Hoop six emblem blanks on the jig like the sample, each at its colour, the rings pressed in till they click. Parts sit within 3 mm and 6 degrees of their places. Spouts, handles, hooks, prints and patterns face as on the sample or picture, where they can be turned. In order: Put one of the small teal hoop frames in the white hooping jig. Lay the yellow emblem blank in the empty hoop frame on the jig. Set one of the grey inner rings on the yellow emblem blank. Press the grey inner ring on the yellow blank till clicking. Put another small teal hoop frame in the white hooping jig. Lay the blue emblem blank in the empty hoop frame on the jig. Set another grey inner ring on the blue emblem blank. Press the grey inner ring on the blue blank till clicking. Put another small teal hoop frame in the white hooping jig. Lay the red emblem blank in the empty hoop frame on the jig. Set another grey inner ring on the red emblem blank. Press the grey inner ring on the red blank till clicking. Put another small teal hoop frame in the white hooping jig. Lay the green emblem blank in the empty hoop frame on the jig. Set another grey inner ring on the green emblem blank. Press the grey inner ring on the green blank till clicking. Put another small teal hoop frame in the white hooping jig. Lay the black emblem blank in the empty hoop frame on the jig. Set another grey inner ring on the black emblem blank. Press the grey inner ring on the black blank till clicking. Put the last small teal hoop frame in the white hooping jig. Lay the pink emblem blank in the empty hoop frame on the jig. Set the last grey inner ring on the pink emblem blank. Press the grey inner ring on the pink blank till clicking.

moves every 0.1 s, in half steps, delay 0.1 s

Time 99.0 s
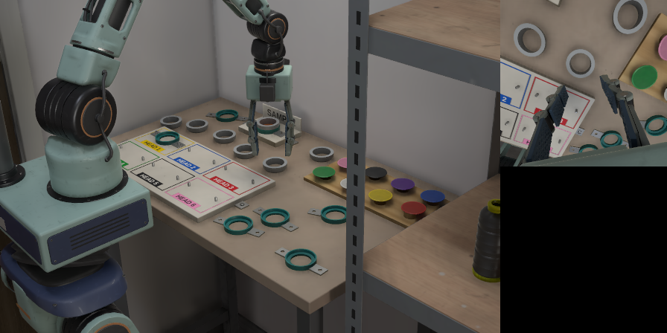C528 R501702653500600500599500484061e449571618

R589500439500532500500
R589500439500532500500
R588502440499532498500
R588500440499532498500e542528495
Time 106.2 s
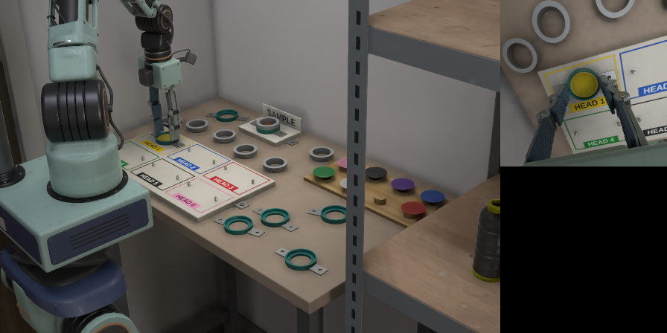C528 R435709698500600500565500424055e410578640

R515464519500512500513
R535468545500520500500
R553482569500528500500
R563500581500530500500
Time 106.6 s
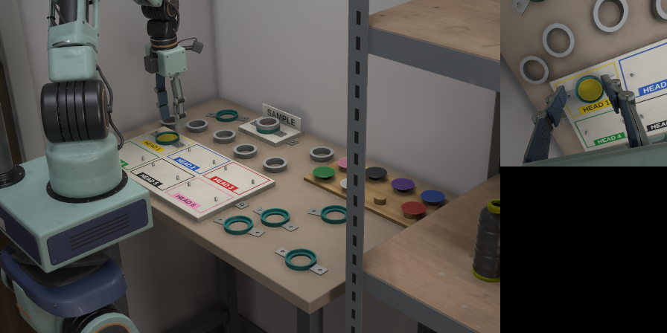C528 R441702705500600500556500417069e410579640

R560512577500530500500
R543528555500524500500
R525538531502516499500
R510526514502508499500
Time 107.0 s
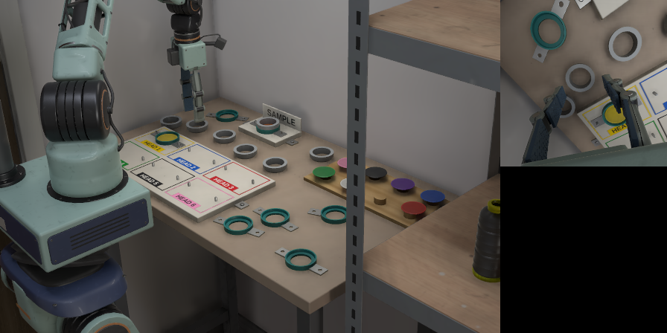C528 R452706719500600499538499408068e416592651

hold
R498500501
hold
hold
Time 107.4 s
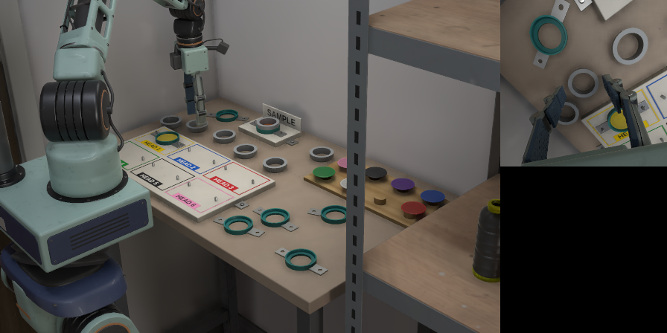C528 R452708720500600500536500407068e417595653

hold
R500510500
R501520502
R502522501
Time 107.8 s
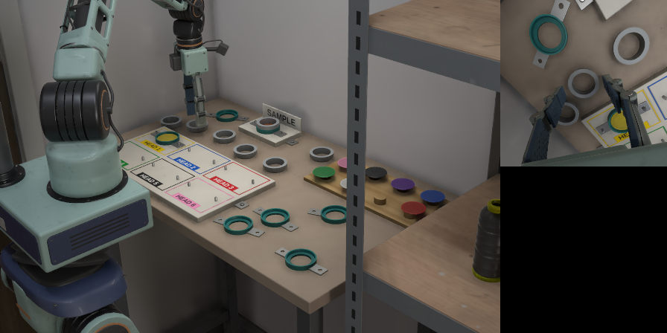C528 R452710720500600500536500407068e417595653

R502516499
R499510498
R500506500
hold
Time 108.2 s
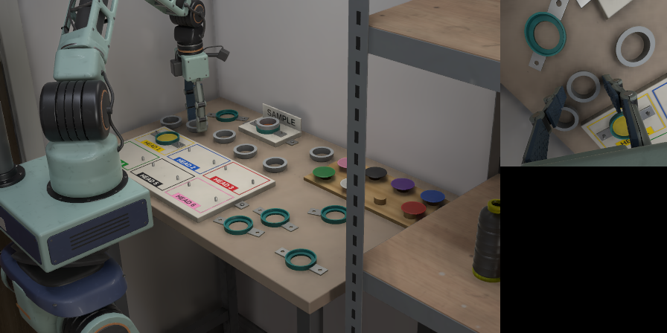C528 R452713720500600500536500407068e418597654

hold
R500500500500500500483
hold
hold
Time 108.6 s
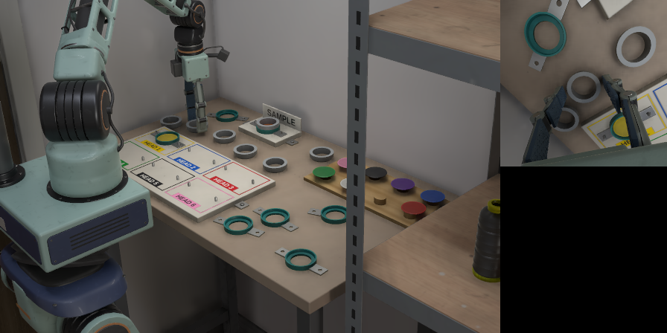C528 R452713720500600500536500407064e418597654

hold
hold
hold
R500496500
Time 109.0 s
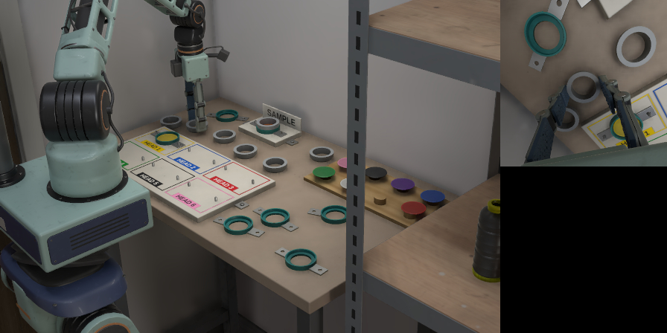C528 R452713720500600500536500407056e418597654

R500478500500502500500
R497456497500504500500
R487444483500512500500
R474446465500520500500
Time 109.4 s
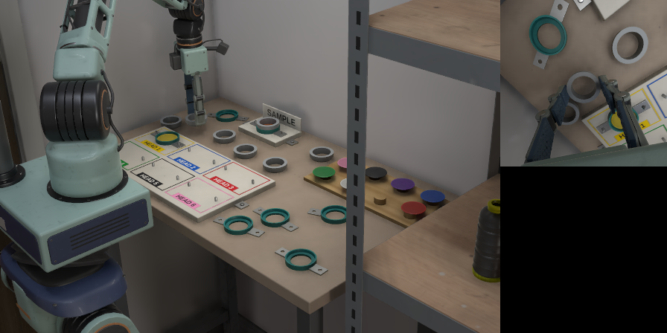C528 R452707720500600500534500406056e417595653

R459462447500524500500
R447480433500526500500e451448457
R444500430498528501500
R450512435498526501500
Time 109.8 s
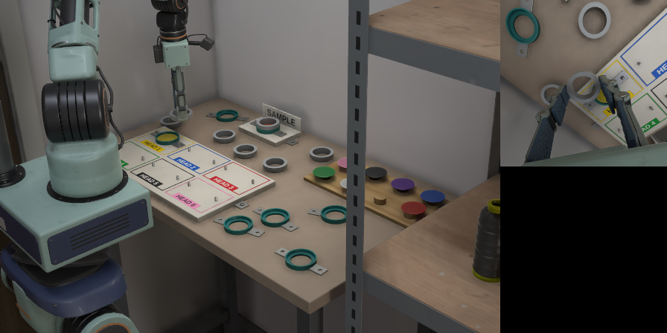C528 R442700707500600501516501401056e409583644

R465522453498520501500
R478526473498512501500
R491520488498506501500
hold
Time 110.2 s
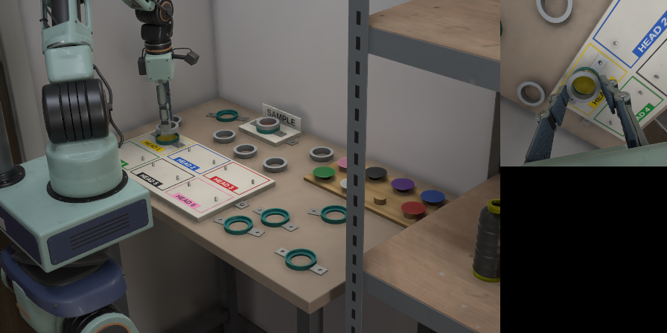C528 R436705699500600500503500400056e404578639

hold
R500500500
R500502500
R499506498
R499510498
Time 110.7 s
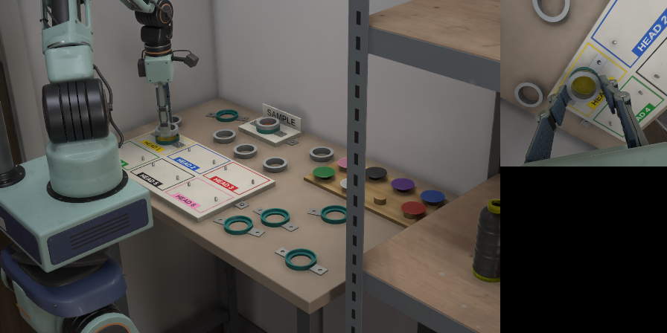C528 R435705698500600500503500400056e403579639

R499512498
R500510500
R500508500
R500504500500500500510
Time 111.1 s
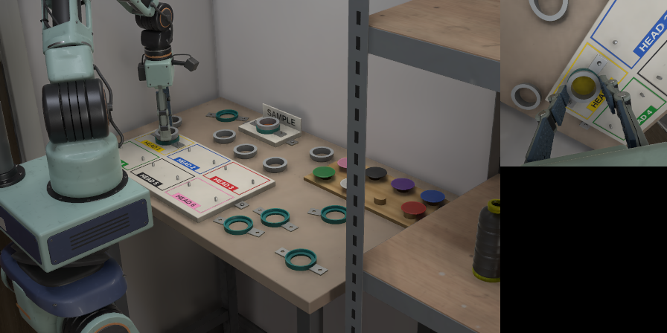C528 R435708698500600500503500400056e404580640

R500502500500500500508
hold
hold
R500498500
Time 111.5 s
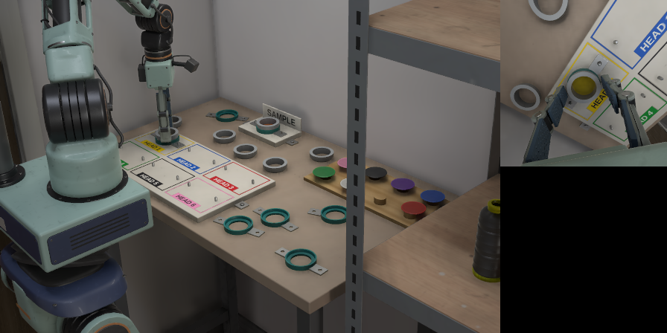C528 R435708698500600500503500400064e404580641

R500488500
R500478500
R500484500
R500494500
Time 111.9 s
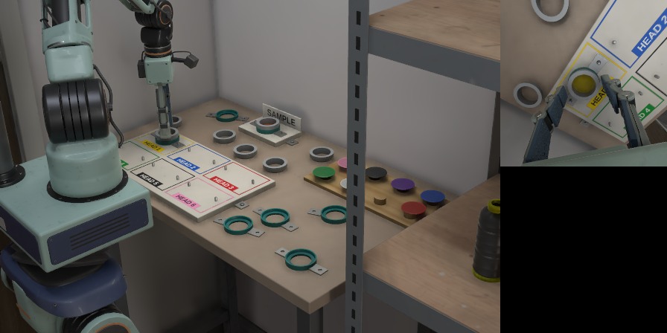C528 R435705698500600500503500400064e403579639

hold
R500500500500500500472
hold
hold
hold
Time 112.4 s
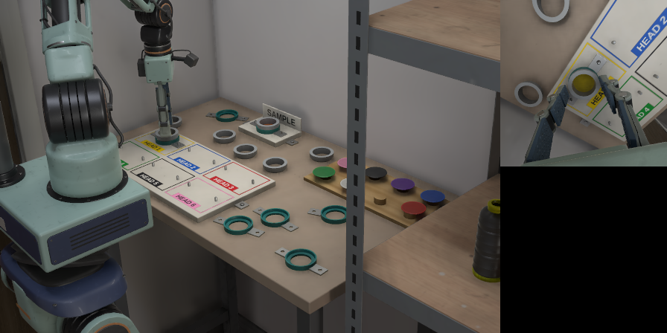C528 R435705698500600500503500400053e403578639

hold
hold
R500502500
R500508500
R500518500
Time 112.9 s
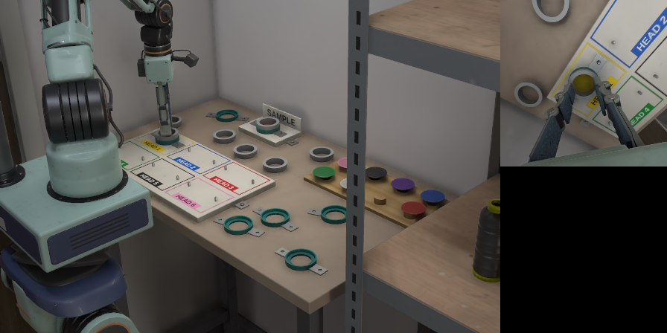C528 R435705698500600500503500400036e403579639

R500526500
R500536500
R500546500
R500550500
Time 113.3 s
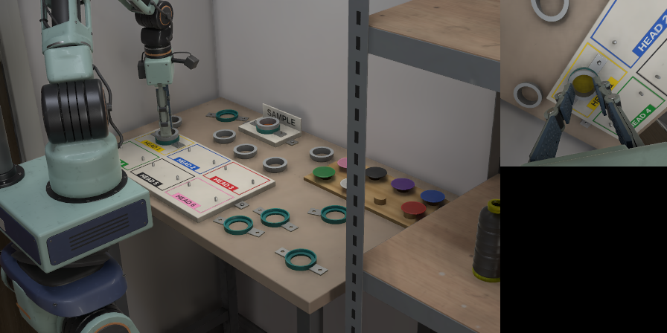C528 R435706698500600501502501400036e404579640

R502550499
hold
hold
R500524500
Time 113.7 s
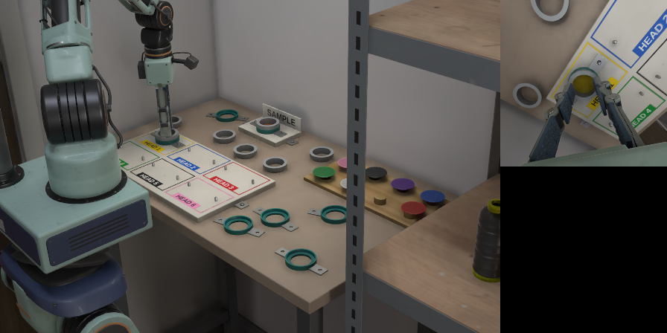C528 R435706698500600500503500400037e404580641

R502500501
R511486510500504500500
R523474523502508499535
R543478546502514499500
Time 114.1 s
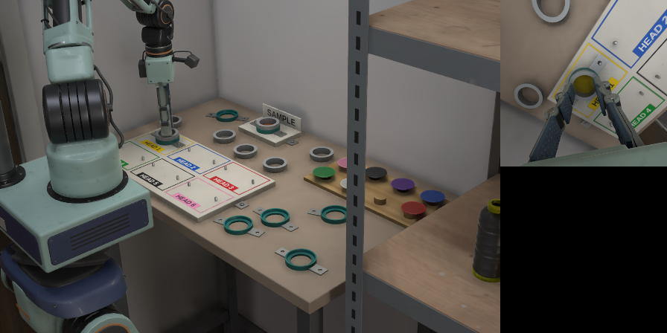C528 R436705699500600499501499400036e404579640

R561488567500520500500
R572496578500522500500
R575498580502522499500e537566552
R572500578502522499500
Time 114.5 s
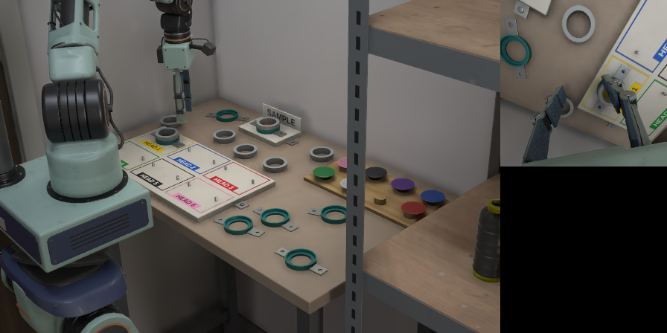C528 R448702712500600499488499401071e410587647

R568504577502522499500
R573512580502522499500
R567524573502520499500
R546536550502516499500
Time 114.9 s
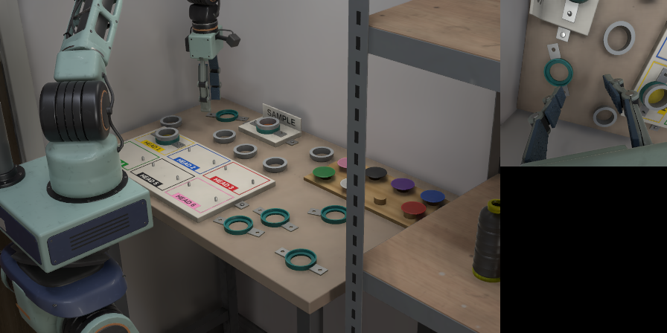C528 R464702729500600499471499404071e421605658

R524540529504512499500
R510528514
hold
hold
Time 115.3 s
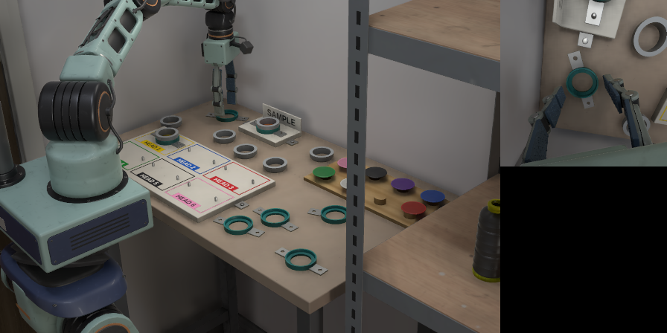C528 R471710736500600500463500407071e429619662

R498498501500500500500
hold
hold
R502510501
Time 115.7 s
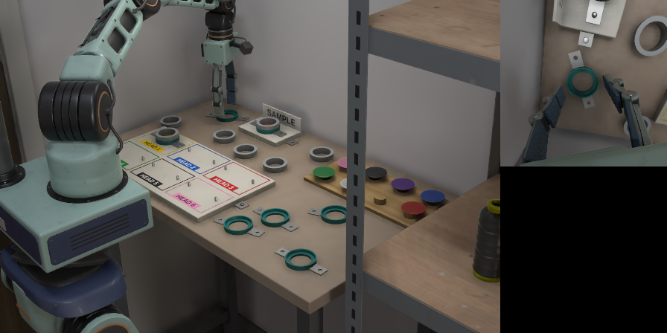C528 R471710736500600500463500407071e429619662

R504520501
R502522501
R501518502
R500510500
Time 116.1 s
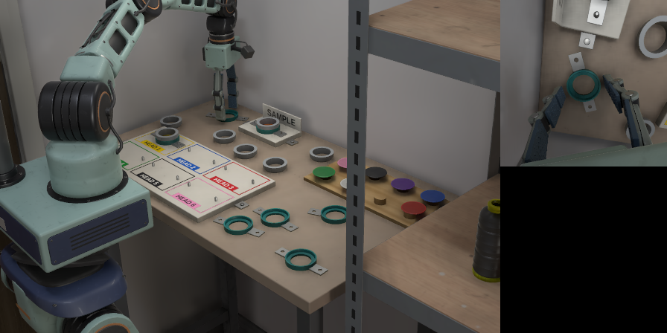C528 R471713736500600500463500407071e430621662

hold
R500500500
hold
R500502500500500500484
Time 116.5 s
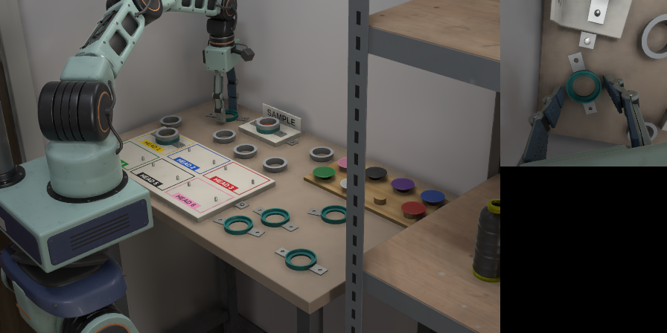C528 R471714736500600500463500407071e430622662

hold
hold
hold
hold
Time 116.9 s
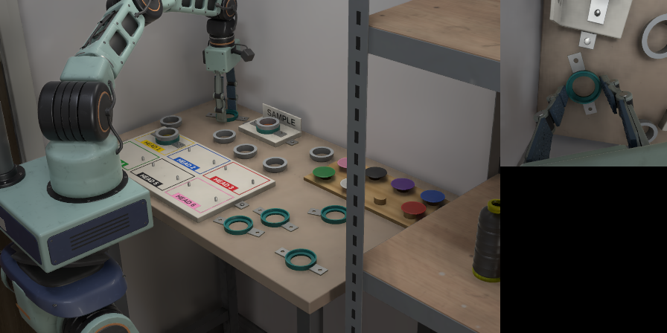C528 R471714736500600500463500407059e430622662

hold
R500486500500502500500
R499462498
R496446485500506500500
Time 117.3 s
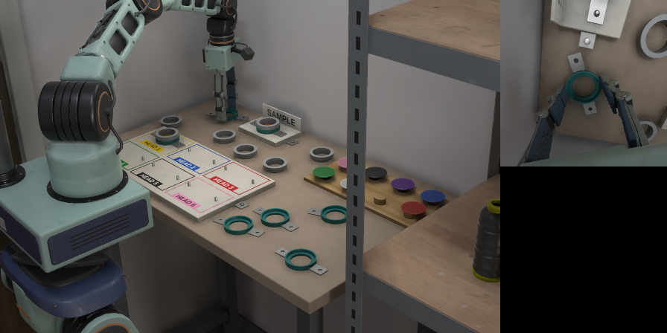C528 R471712736500600500462500407059e430621662

R491444459500512500500
R487456435500516500500
R483472413500518500500
R481490404498518501500e449420462
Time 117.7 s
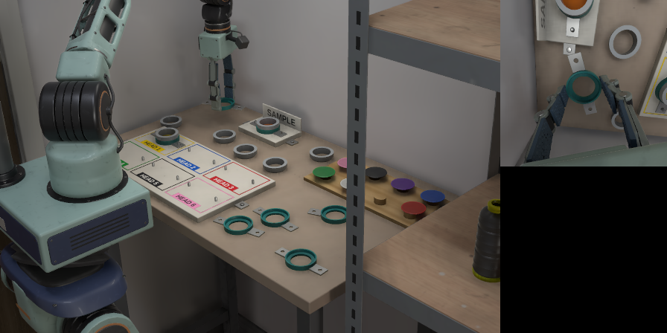C528 R469702726500600501454501411059e424605658

R479498398496520499500
R480500400496520499500
R480500400498520501500
R480500400498520501500
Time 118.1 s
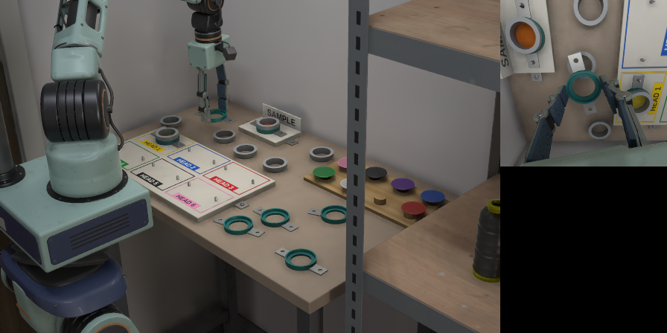C528 R464701705500600501441501419059e414589649

R480500400498518501500
R480504402496518501500
R480510402496520501500
R485518419498516501500
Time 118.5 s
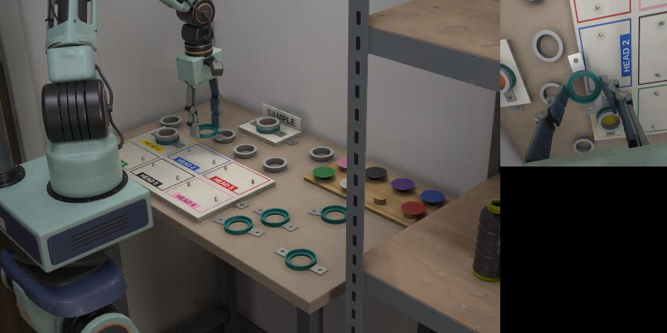C528 R460702683500600501430501428059e410577638

R490528447498512501500
R495526472
R497514488
hold
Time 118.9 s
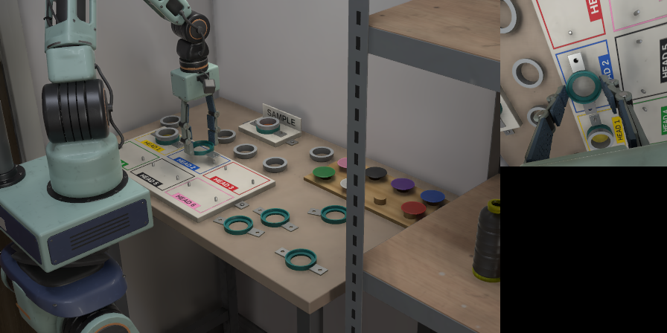C528 R458707673500600500425500434059e410574635

R500500500
hold
R501504502
R498510501
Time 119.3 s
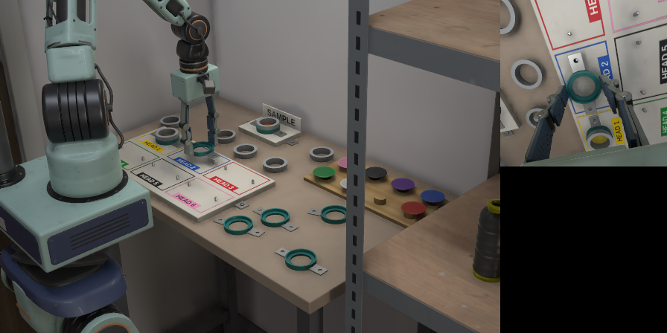C528 R458707673500600500425500434059e410574635

R498514501
R500518500
R500516500
R500510500
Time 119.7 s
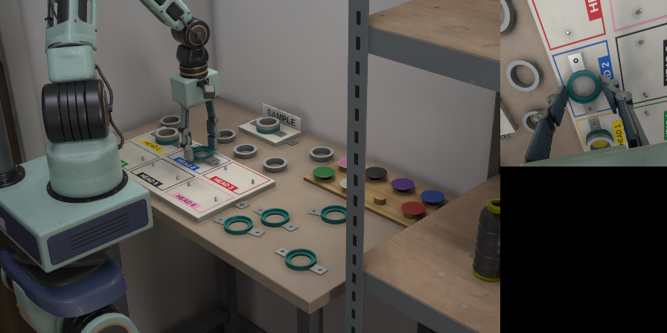C528 R458710673500600500425500434059e410575636

R500504500500502500512
hold
hold
hold
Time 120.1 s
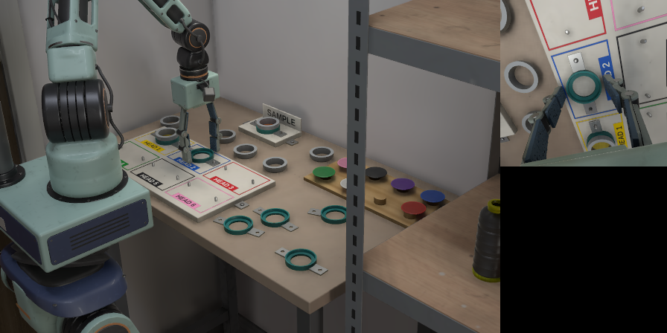C528 R458711673500600500424500434071e411576637

R504488499500496500500
R511466495500490500500
R533456483500482500490
R564462469500474500500
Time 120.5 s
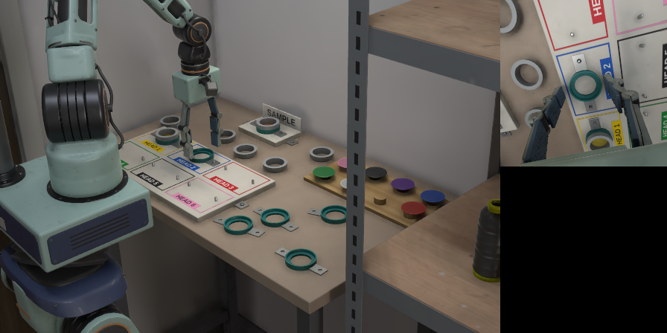C528 R459706672500600500428500430071e411574635

R588478458500468500500e550490487
R599488453500466500500
R599496451500464500500
R601500453500464500500
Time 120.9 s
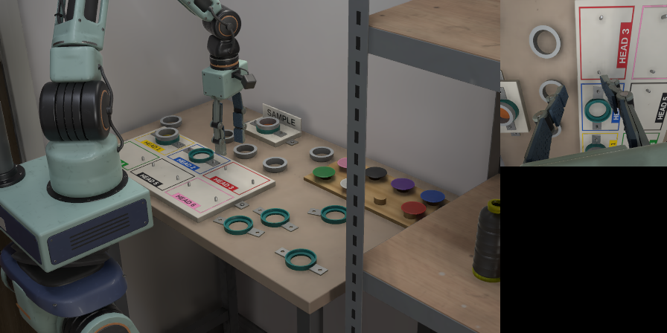C528 R478702663500600500447500415061e421571632

R599502453499466498500
R599500453499466498500
R599500451500464500500
R601500451498464501500
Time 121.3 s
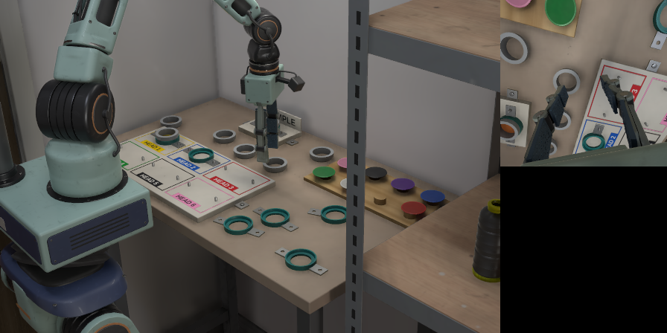C528 R500702652500600500471500404061e437573629

R599500451499464498500
R595500454499464498500
R599500451499466498500e564528485
R599500453500466500500
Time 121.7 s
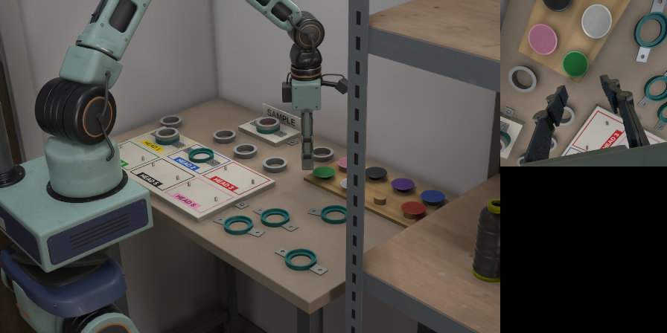C528 R521702642500600500497500400061e452578626

R599500453500464500500
R599500453499464498500
R597502454501466498500
R599502451501466498500
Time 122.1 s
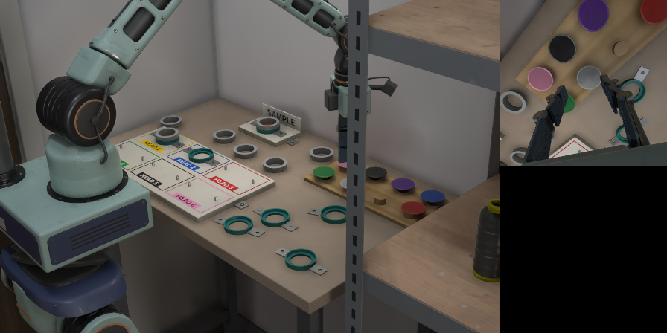C528 R543702632500600500524500403061e467585621

R597500452500466500500
R599500453500466500500
R598502456499466498500
R599506453501464498500
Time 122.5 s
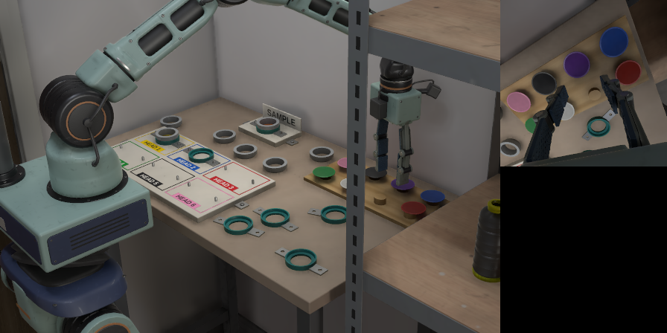C528 R564702621499600500548500412061e482597612

R587512461501468498500
R563522471501478498500
R535520485499486498500
R514510496
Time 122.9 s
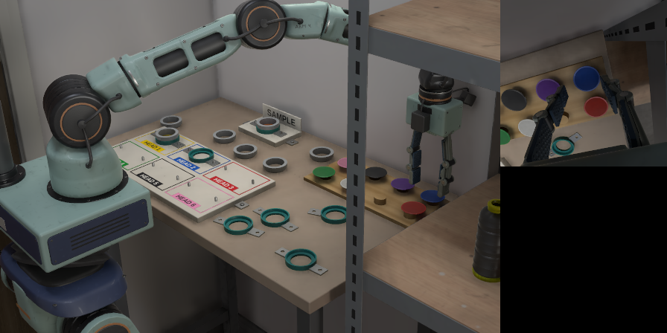C528 R580706613499600500565501424061e495615603

hold
hold
hold
R502508501
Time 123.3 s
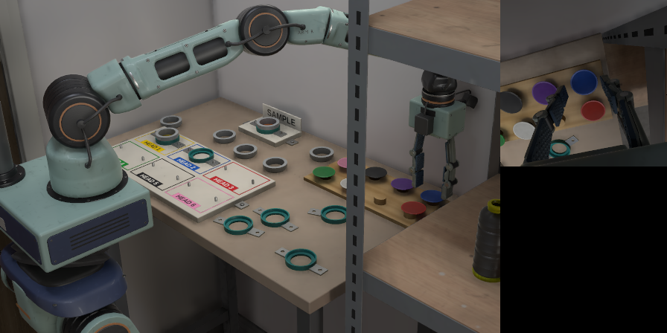C528 R581706613500600500566500425061e496618602

R505516503
R504518501
R502514499
R500508500
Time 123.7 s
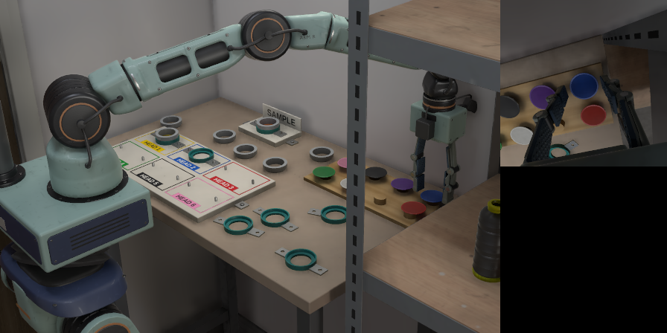C528 R582709613500600500566500425061e497620602

hold
R500502500
R500500500500500500487
hold
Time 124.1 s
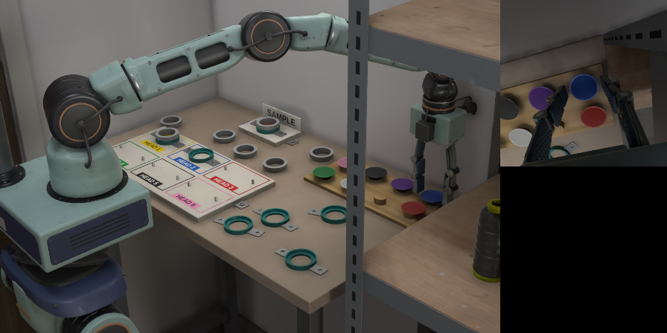C528 R582710613500600500566500425061e497620602

R500500500
hold
R498498501
R493478504
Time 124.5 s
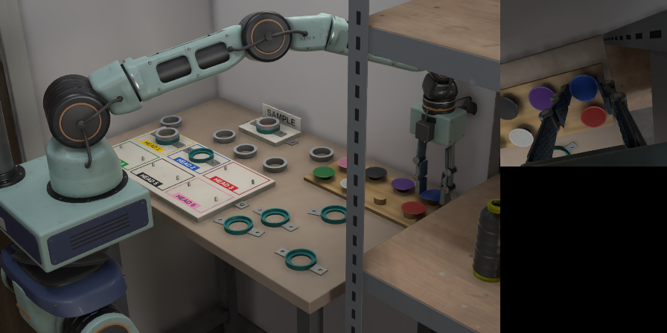C528 R582710613500600500566500425048e497621602

R482460509
R450458523e459420534
R421472537
R405484546
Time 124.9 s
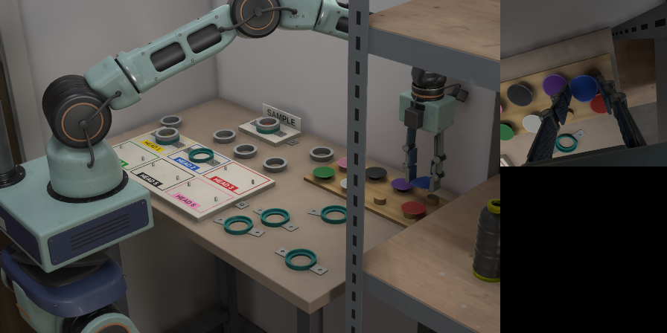C528 R574703617500600500566500425048e493610605

R401494547500500500500
R401500547
R401500547
R398500545
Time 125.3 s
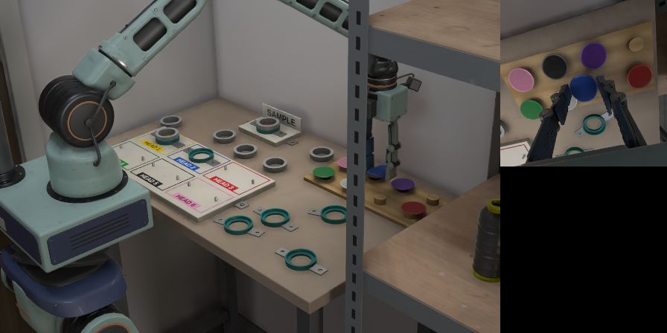C528 R553702627501600500566500425048e478591613

R400500545
R401500547
R403500546499502502500
R399500547
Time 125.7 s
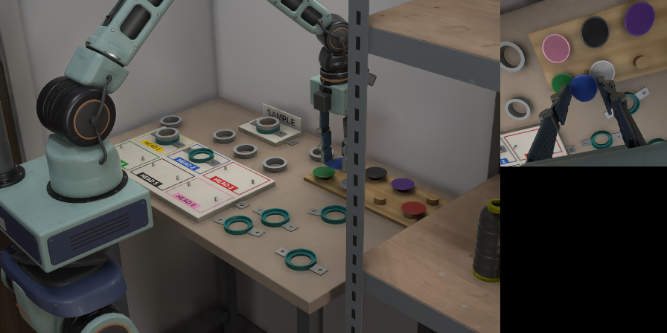C528 R531702637501600500566500425048e464581618

R399500547
R399500549e440474516
R403500548e442478515
R401500547e443480511
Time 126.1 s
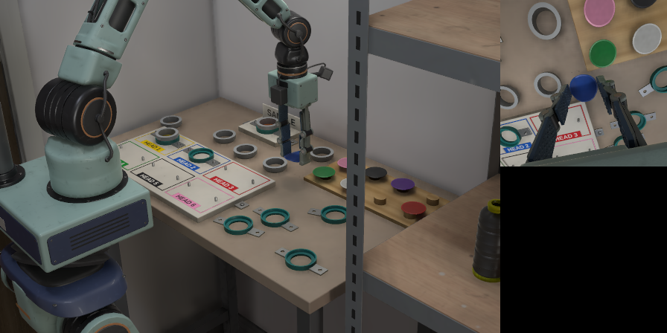C528 R509702648501600500565499424048e451574621

R403500546e446482508
R403500546e448484507
R401500549e446486508
R399500547
